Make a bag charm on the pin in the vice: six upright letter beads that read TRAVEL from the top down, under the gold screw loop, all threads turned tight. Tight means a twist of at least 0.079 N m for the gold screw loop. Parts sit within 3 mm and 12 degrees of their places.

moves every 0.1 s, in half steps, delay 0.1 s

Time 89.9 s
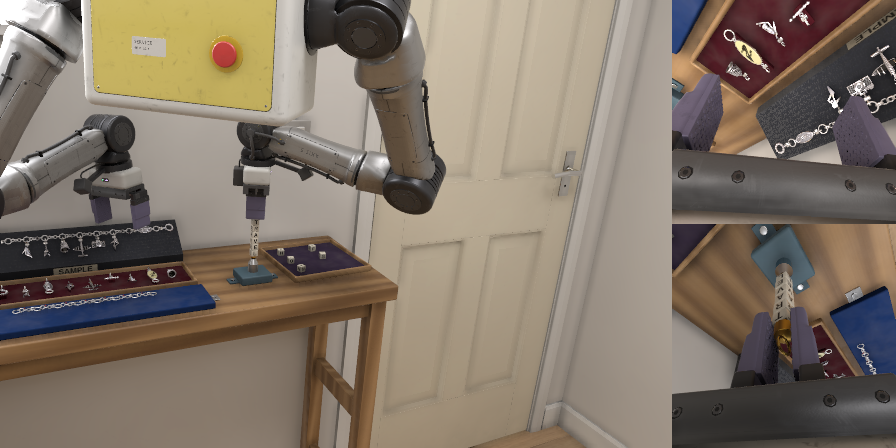C519 R468608571500600500508500400015e544576545 L402614560512599500413510547094e362583488

hold
R500498500500500500505
R500488500
R500472500500500500514
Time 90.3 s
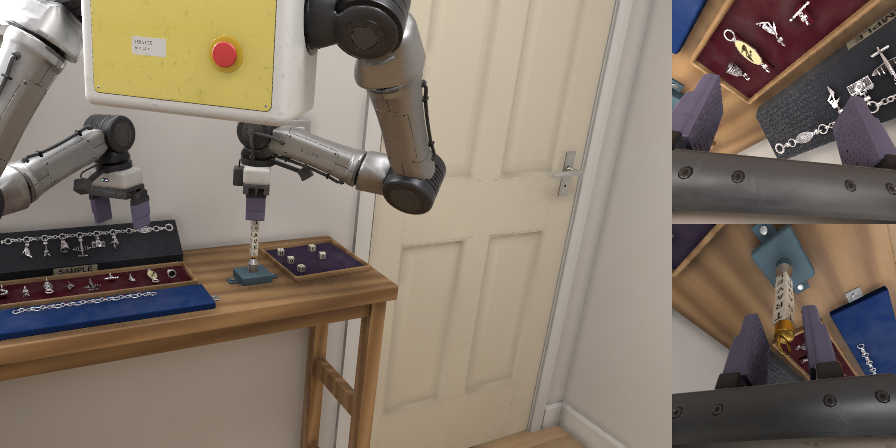C519 R468608571500600500508500400031e544576545 L402614560512599500413510547094e362583488

R500448500
R499426501500500500520
R499414501e490472539
R500416500499500499511e498456554
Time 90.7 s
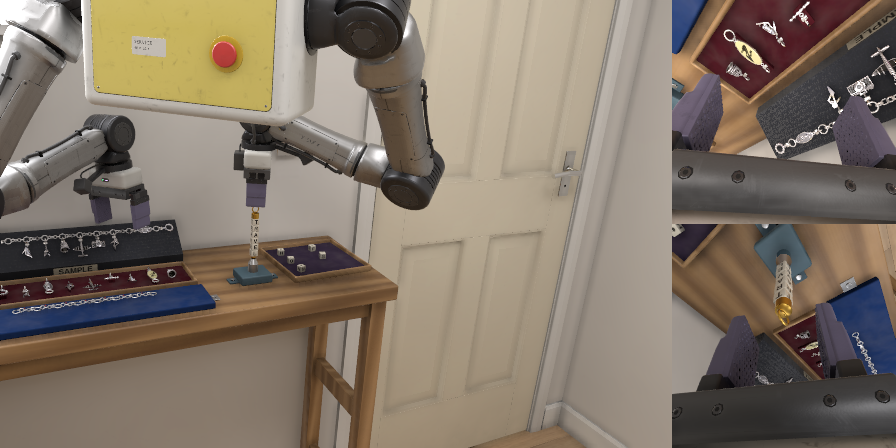C519 R468598571500600500508500400054e543574548 L402614560512599500413510547094e362583488

R501436501e506450553
R500460500e509458541
R499482499500500500500e506476521
hold
